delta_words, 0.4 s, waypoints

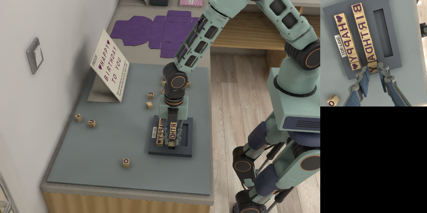R 50 918 882, 0 100 0, 100 0 -9, 23. Base. Camera 1793, 1 65 76, 100 -1 0

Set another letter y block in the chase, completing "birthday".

R down 13 tipaway 0 close 9 B500500500
